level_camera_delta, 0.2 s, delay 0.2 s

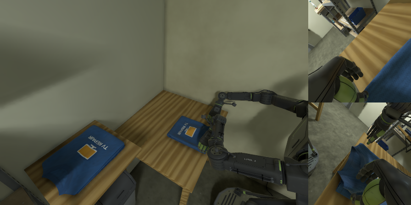R 463 866 852, -6 100 -7, -56 -9 -83, 36, tips 15 21 124, 21 72 126, 4 73 125, -12 73 122, -28 75 109. L 316 864 628, 4 100 6, 75 -7 65, 35, tips 15 -22 124, 21 -71 126, 4 -72 125, -12 -72 122, -27 -74 109. Base. Camera 1745, -1 60 80, 100 2 0

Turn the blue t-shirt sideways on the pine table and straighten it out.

R500518499500500500501t500500500l500500500 L502518500500500500501t500500500m500500500l500500500 B500500500
